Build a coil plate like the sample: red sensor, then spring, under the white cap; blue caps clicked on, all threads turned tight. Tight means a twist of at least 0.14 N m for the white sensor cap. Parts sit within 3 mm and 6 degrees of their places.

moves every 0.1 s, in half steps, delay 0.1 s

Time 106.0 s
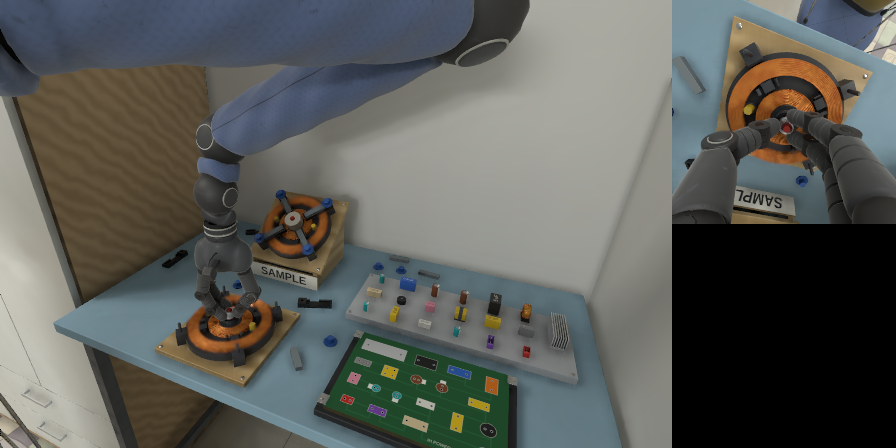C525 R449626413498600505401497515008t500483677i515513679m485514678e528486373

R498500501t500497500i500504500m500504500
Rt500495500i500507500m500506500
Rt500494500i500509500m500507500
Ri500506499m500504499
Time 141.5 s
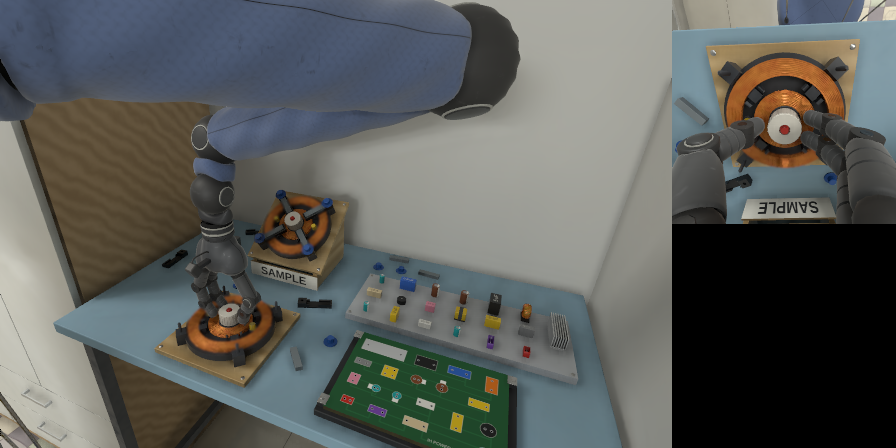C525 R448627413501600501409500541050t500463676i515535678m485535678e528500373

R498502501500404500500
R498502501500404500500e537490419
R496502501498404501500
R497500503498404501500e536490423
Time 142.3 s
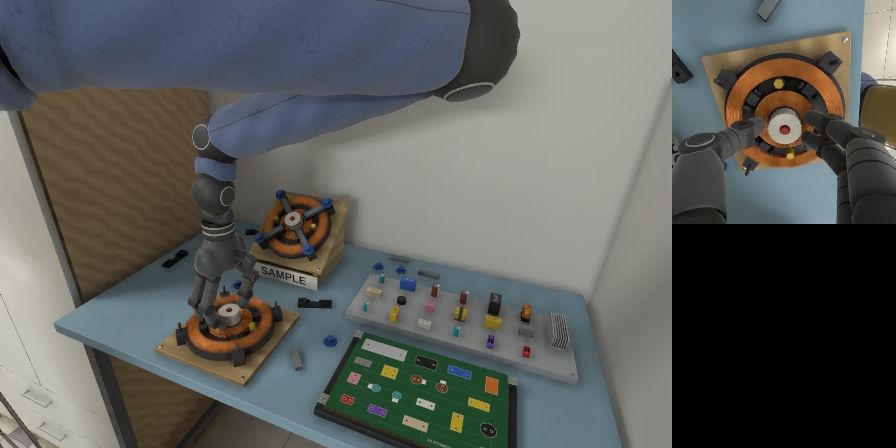C525 R448627414500600501449501414049t500463677i515535678m485535678e527495374

R496502501498404501500
R496502501501404502500
R496500501501404502500e533470432
R498500501500402500500
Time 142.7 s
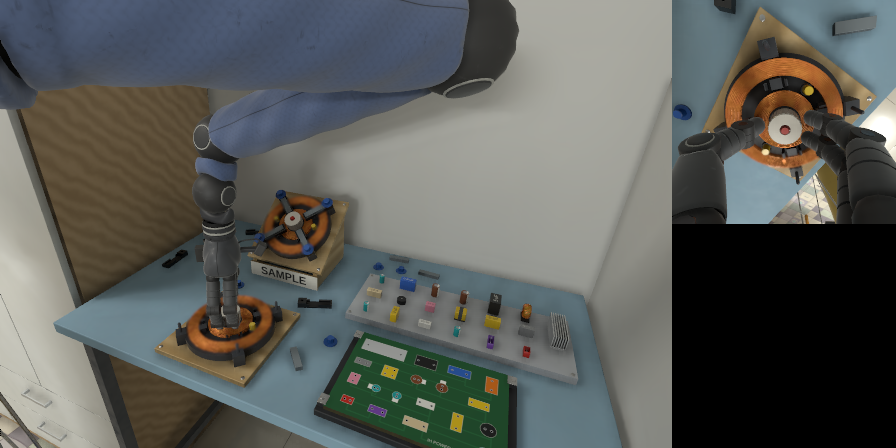C525 R448627414499600500519501402049t500463677i515535678m485535678e527495374

R495500504500402500500
R494500502498404501500e534488430
R496502501498404501500
R498502501500402500500e531486435
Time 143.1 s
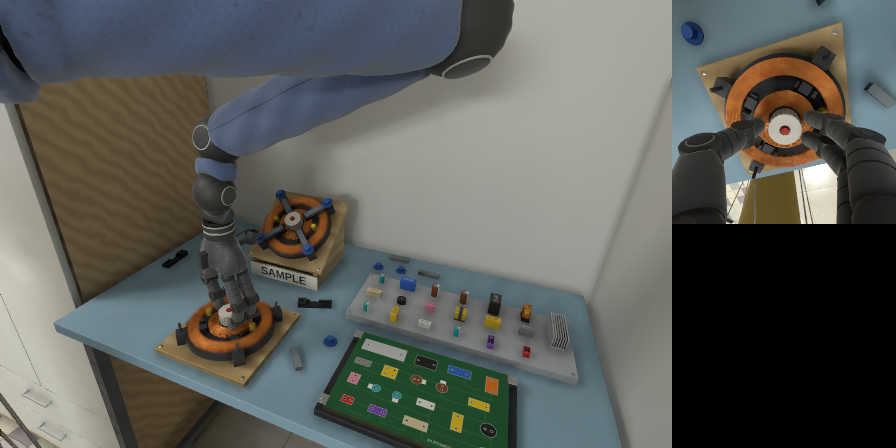C525 R448627414499600500579501439049t500463677i515535678m485535678e525489378

R498502499500404500500
R496498501500404500500
R496500501498404501500e533488434
R496502501498412501500
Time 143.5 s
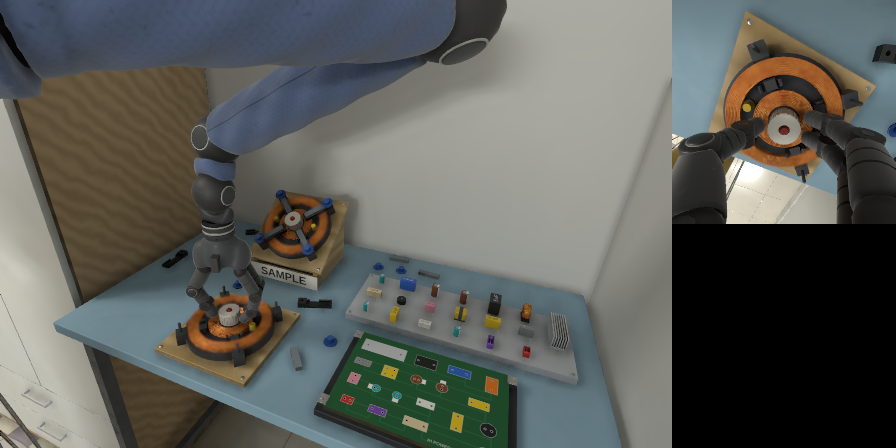C525 R448627414500600500600500507049t500463677i515535678m485535678e524486380

R496500501500428500500
R498500499500452500500
R498502499498478501500
hold
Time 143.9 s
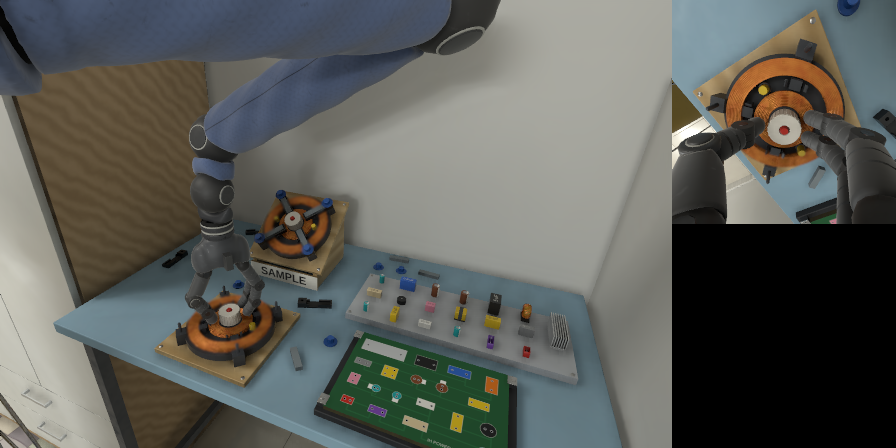C525 R448627413500600500582500557049t500463677i515535678m485535678e523483381

R497500503500500500500
hold
Rt500505500i500495500m500496500
R498502501
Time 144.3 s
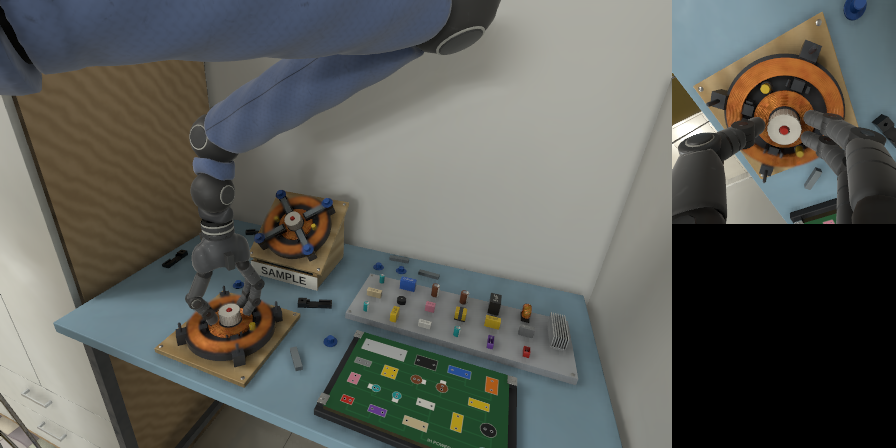C525 R448627414500600499580500560049t500463677i515535678m485535678e523483381

Rt500505500i500495500m500496500
Rt500505500i500495500m500496500
Rt500505500i500495500m500496500
Rt500499500i500495500m500496500
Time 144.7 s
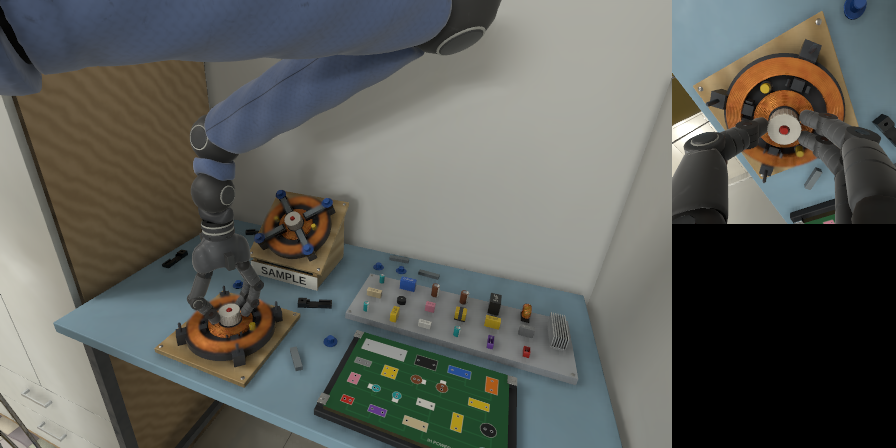C525 R448627413500600499580500559038t500469677i515529678m485530678e523484381

Rt500499500i500495500m500496500
Ri500500499m500500501
Rt500508498i500497499m500498499
Rt500514496i500493498m500494498
Rt500518495i500489497m500489497
Ri500489497m500489497
R499500502500510500500t500516495i500488497
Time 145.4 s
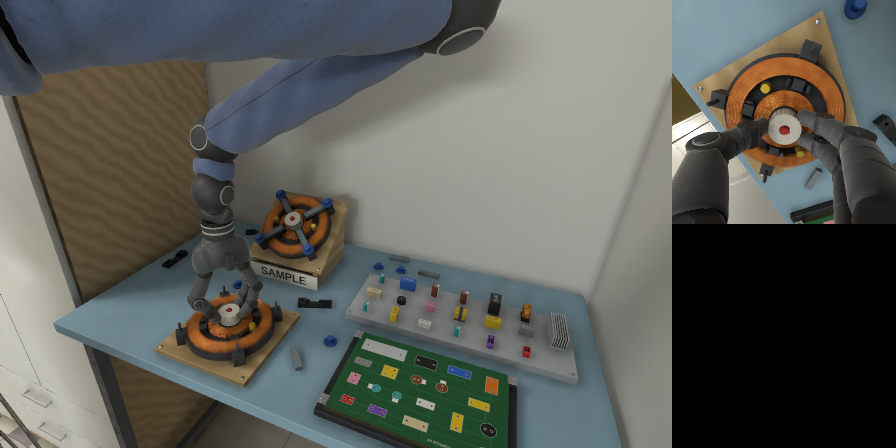C525 R448627413500600499580500559033t500471676i515526678m485527678e523484381

R499500502500532500500
R499500502500556500500
R499500502499578498500e545512417
R499500502499592498500
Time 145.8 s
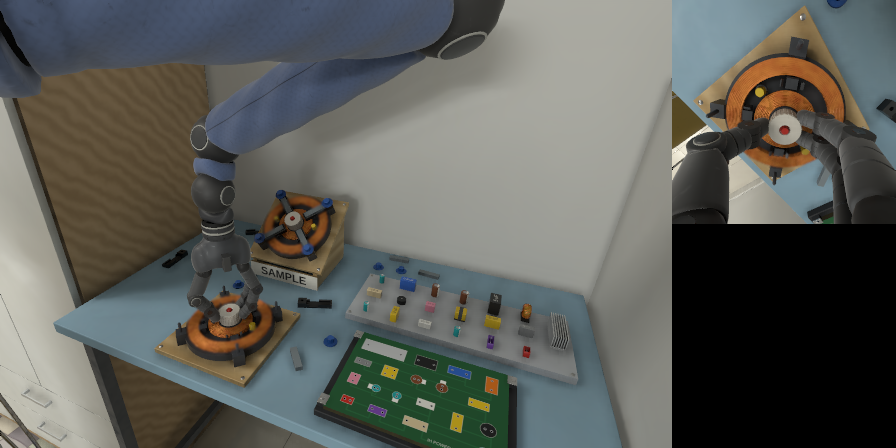C525 R448627413500600500592501540032t500471676i515525678m485526678e524485380

R499502502500596500500
R498502501500598500500e546516412
R498500501500598500500
R498502501499598498500
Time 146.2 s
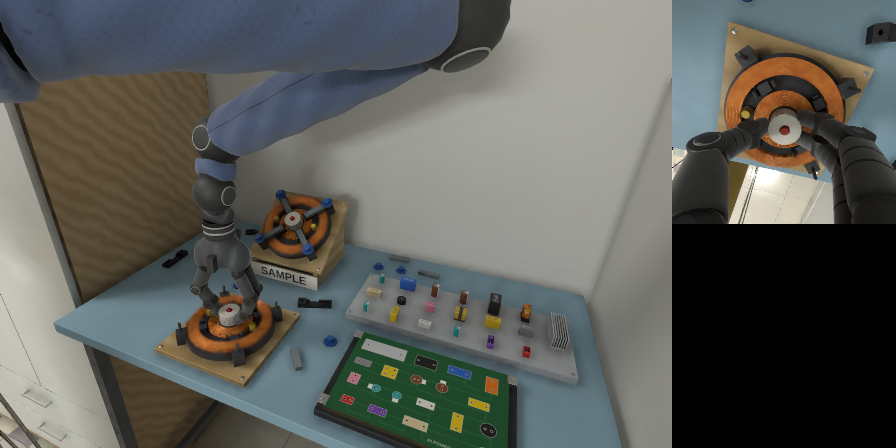C525 R448627414499600500596501472032t500471676i515525678m485526678e525488378

R498500501499596498500
R498500501500596500500e544514413
R498502501500598500500
R498500501500598500500
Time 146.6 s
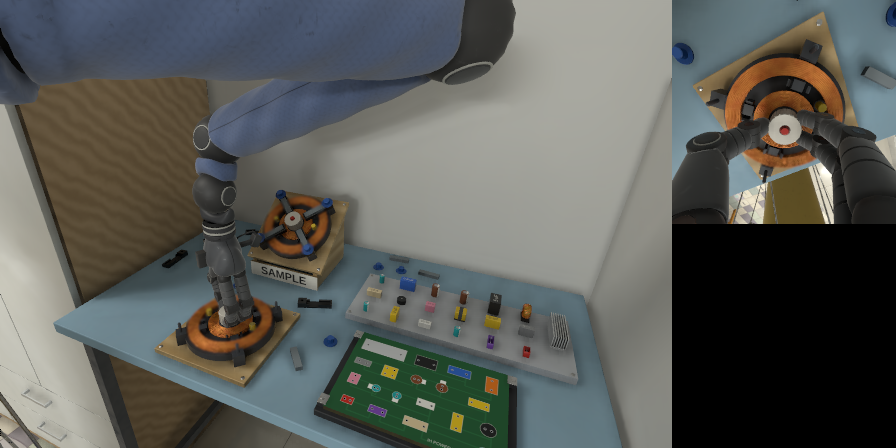C525 R448627414499600500552501415032t500471676i515525678m485526678e526491376

R498500501500596500500
R496502499499596498500e540512420
R496502499499596498500
R496500501500598500500e538510414
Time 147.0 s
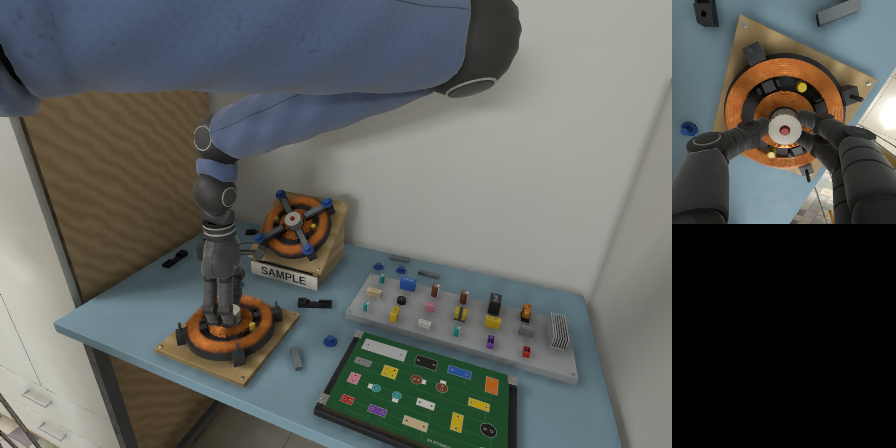C525 R448627414499600501482501402032t500471676i515525678m485526678e527494374

R496500499500598500500
R496502499500598500500
R496500499500596500500e539514412
R496500499500596500500
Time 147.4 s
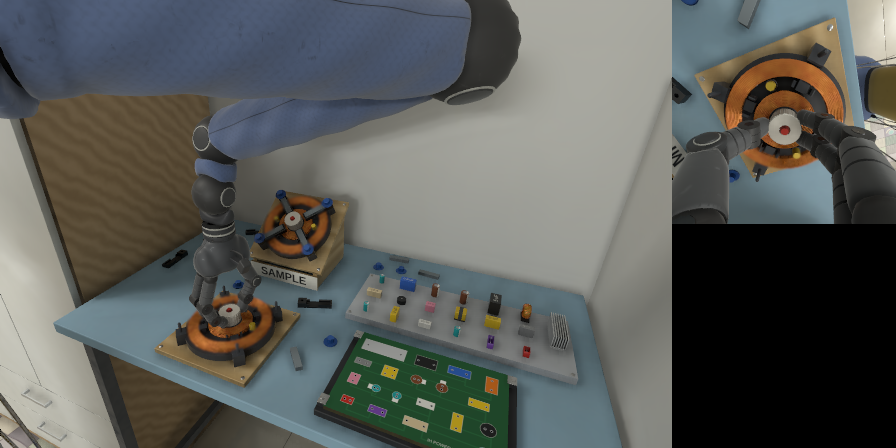C525 R448627413500600501421501438032t500471676i515525678m485526678e528497373

R494502502500596500500e537512417
R494500502500598500500
R494500502498598501500
R494502502498596501500e537512417
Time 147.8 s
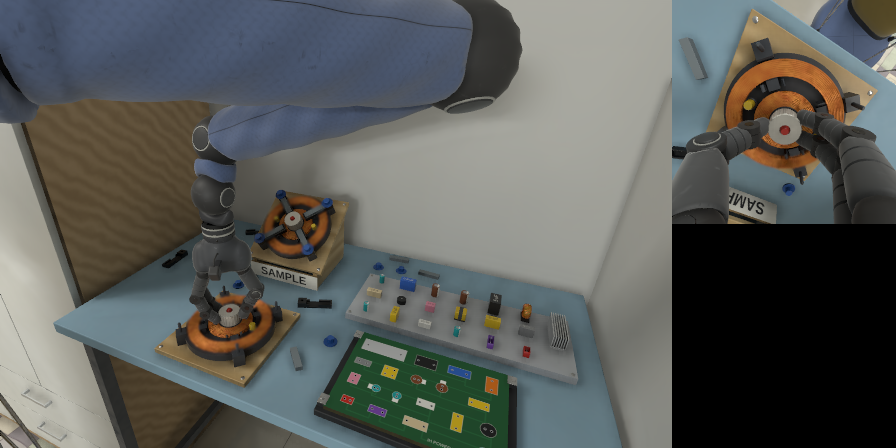C525 R448627413500600501400500506032t500471676i515525678m485526678e528499372

R494502502499596498500
R494500502499596498500
R494500502500598500500e536510415
R496498499500500500500
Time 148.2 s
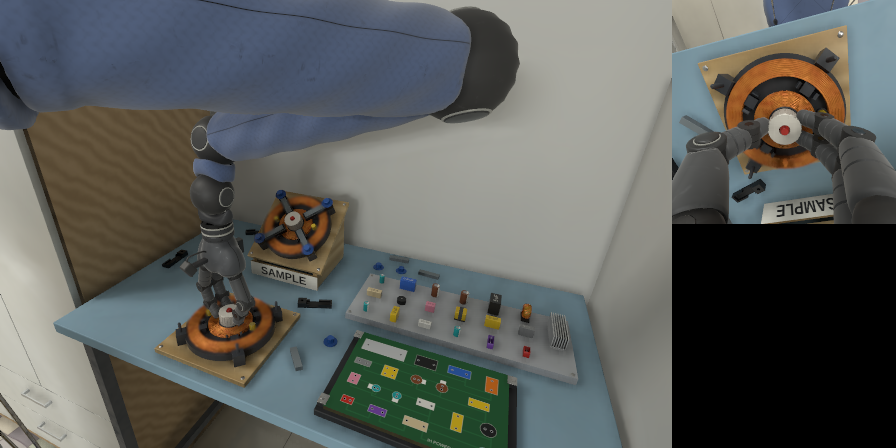C525 R448627413501600500429500570033t500471677i515525678m485527678e528502372

R501500502i500492497m500486496
hold
hold
hold
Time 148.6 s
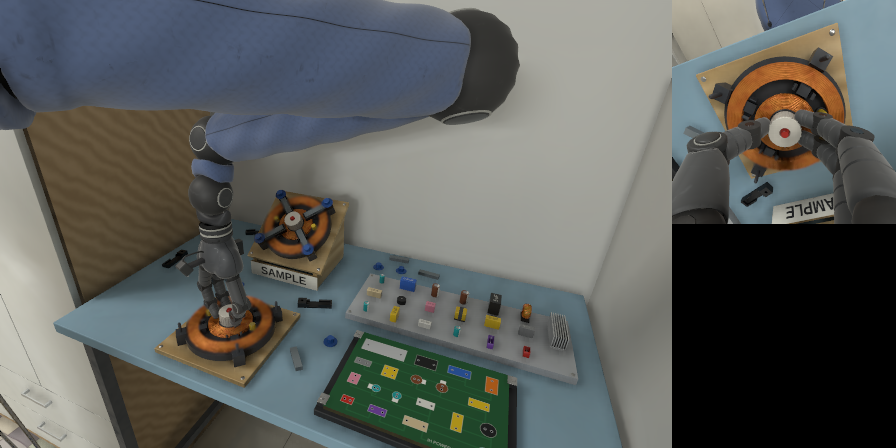C525 R448627412500600500429500571031t500472676i515523678m485529678e528502372

R496498499500500500500
hold
R496500499
hold
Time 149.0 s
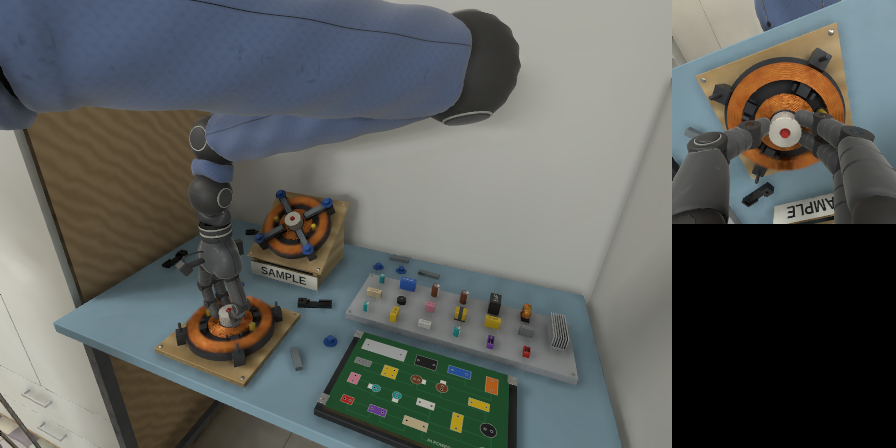C525 R447627412500600501430500572031t500472676i515523678m485529678e528502372

hold
R495498497500500500500
hold
hold
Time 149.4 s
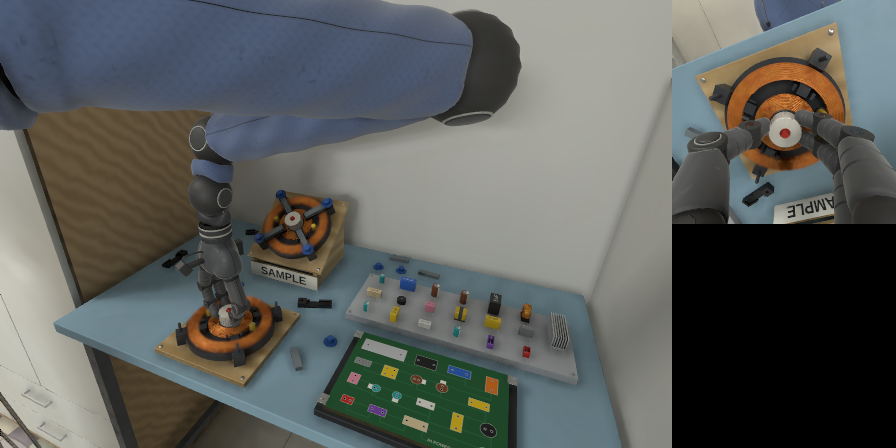C525 R447627412500600501430499572031t500472676i515523678m485529678e528502371

hold
Rt500509497i500495498m500490497
Rt500502500i500499500m500498500
Rt500499500i500501500m500501500
Rt500498500i500502500m500502500
Rt500497500i500503500m500503500
Rt500495500i500507500m500504500
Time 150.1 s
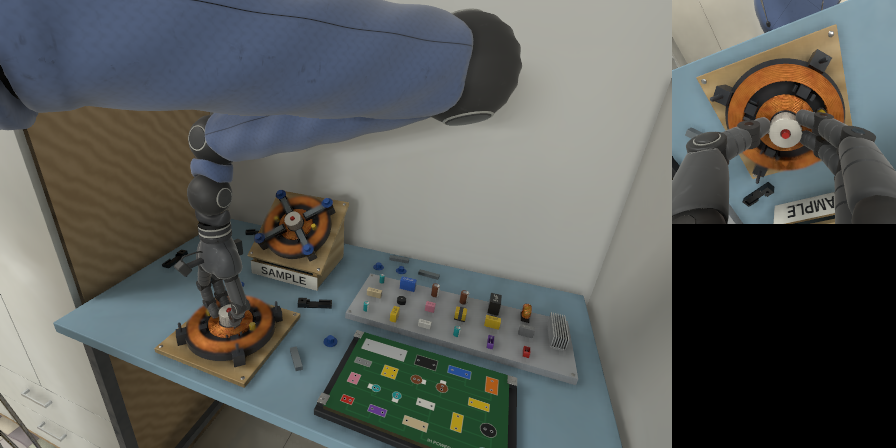C525 R447627412500600501430500572036t500471677i515525678m485532679e528502371

Rt500494500i500509500m500506499
Rt500495500i500508500m500503499
Rm500500499
hold
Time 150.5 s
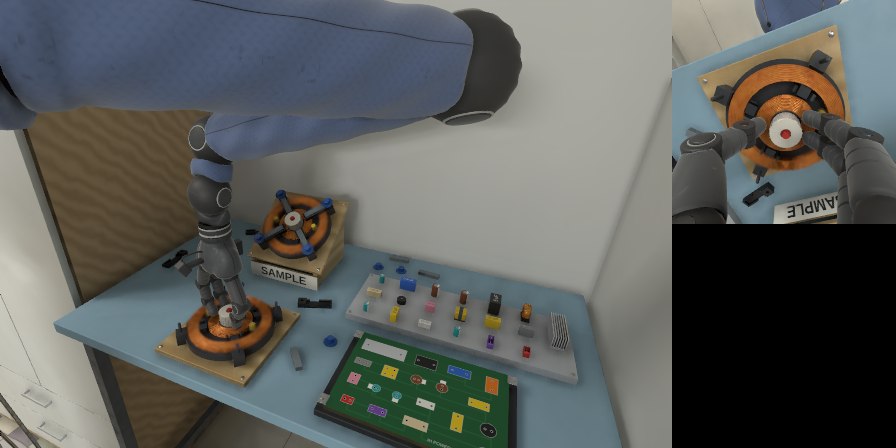C525 R447627412500600501430500571048t500464677i515534678m485537678e528502371

R497500503m500499500
R500492506499498498500
R502484506
R499478504
R496476501498498501500
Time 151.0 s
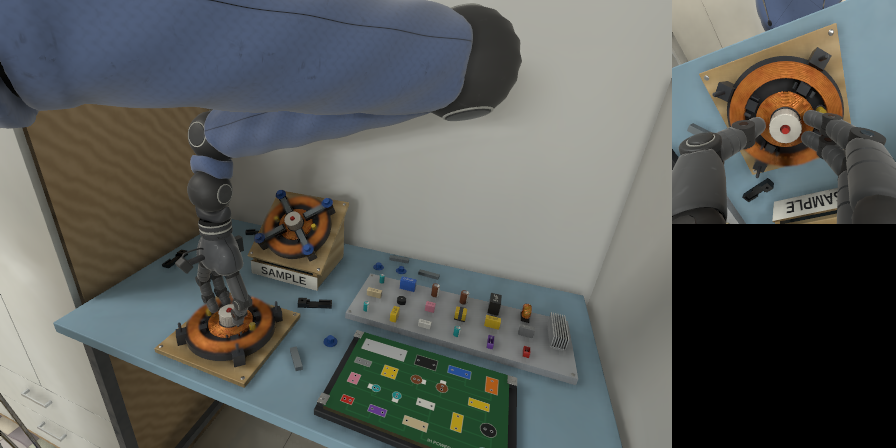C525 R448625412501600501429500571049t500464677i515535678m485536678e528500372

R496482501
R496488501
hold
hold
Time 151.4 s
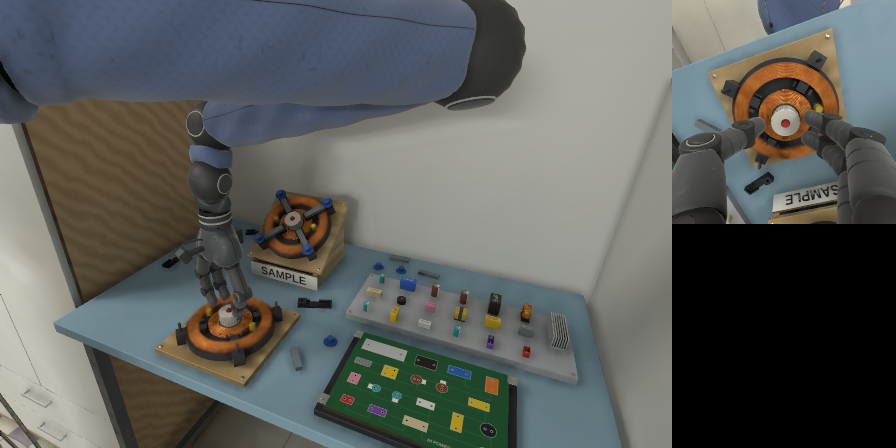C525 R448621412501600500429500570049t500464677i515535678m485536678e529498372

hold
R496496501
R496492501
hold
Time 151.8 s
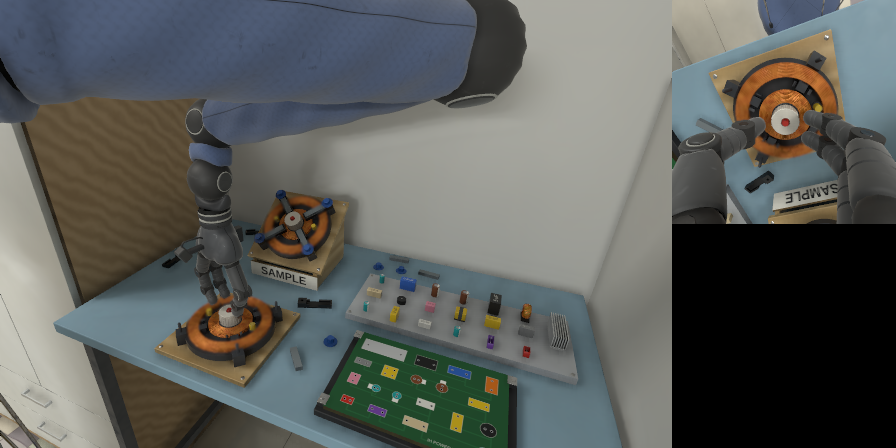C525 R448620413501600500429500570049t500464677i515535678m485535678e529497372

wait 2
Rt500497501i500503501m500502501
Rt500484504i500516504m500516504
Rt500469505i500533504m500535504
Rt500455501i500547500m500542501
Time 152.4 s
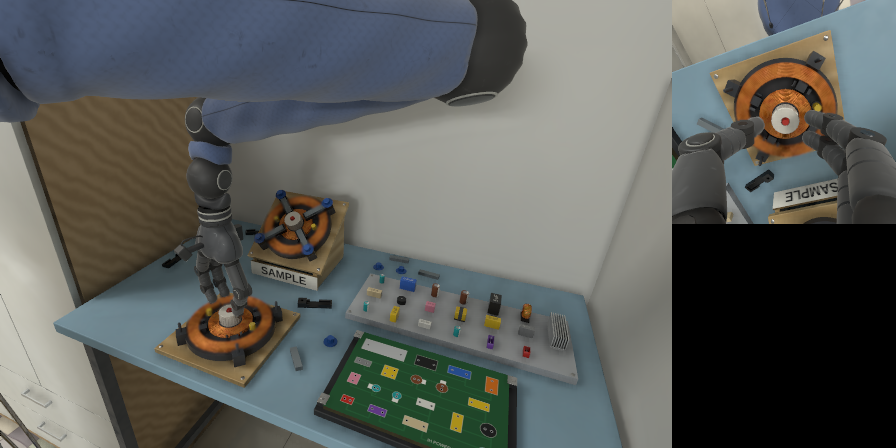C525 R448620413501600500429500570058t500459678i515539680m485540679e529497372

Rt500462497m500538496
Rt500478496i500525496m500524496
Rt500487496i500511497m500512497
Ri500505498
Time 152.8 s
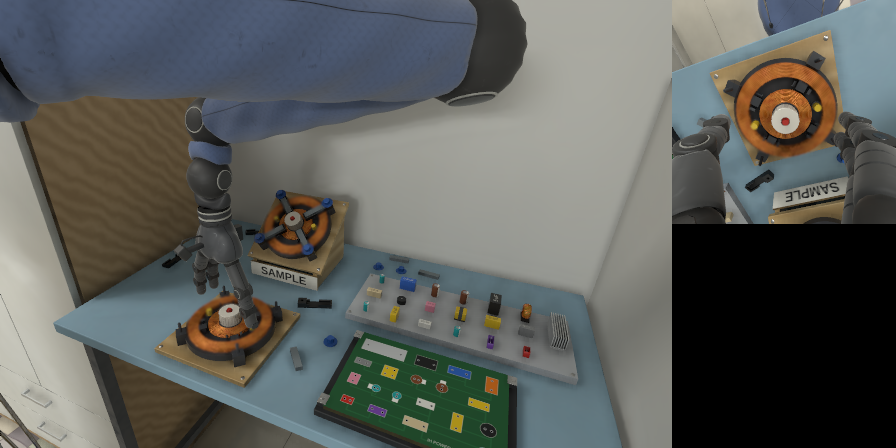C525 R448620413501600500429500570150t500413679i515586680m485586679e529497372

Rt500496498
R492500509t500508500i500492500m500492500
R485502519500498500500t500513500i500488500m500488500e526490447
R472504539498494499500t500512500i500489500m500489500
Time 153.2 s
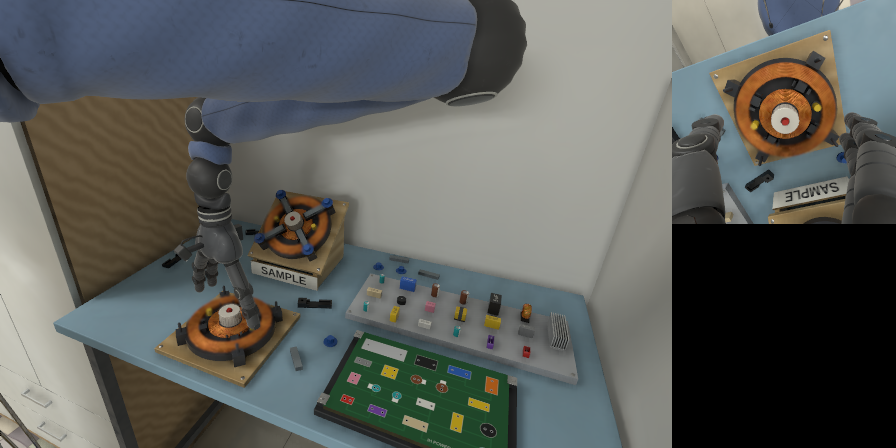C525 R448619413501600500429500570152t500410677i515588679m485588679e528497372

R457504562498490499500t500509499i500490499m500490499e496472507
R448504579498486499500t500507499i500492499m500496499e486476525
R442504587497484497500t500506500i500496500m500496500e483494528
R440508590497484497500t500499501i500499500m500498500e483508528
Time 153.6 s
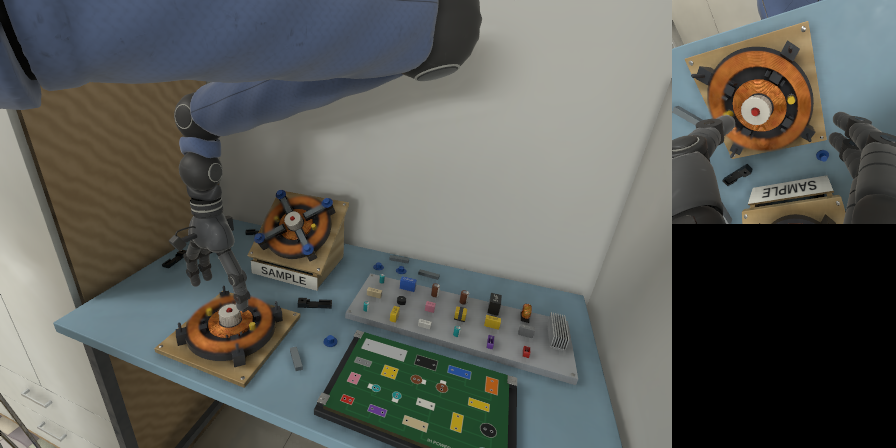C525 R440620425502600499424502565127t500424677i515573678m485574678e519491389

R441508592499484498500t500507502i500490501m500488501e482506524
R441508592499484498500t500502500i500498500m500498500e478500525
R440508590499484496500t500507501i500495501m500495501
R439508592499484496500t500499498i500504499m500504499
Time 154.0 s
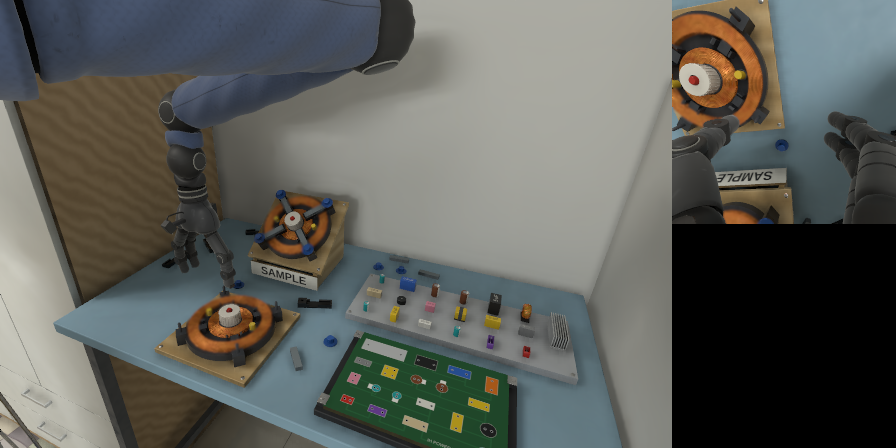C525 R427621445504600497417505555115t500429678i515567679m485567679e503492408

R439510592499484498500t500498499
R439514592499484498500e475502522
R441514592501484496500m500501500e470494525
R442514589501486496500e462468527
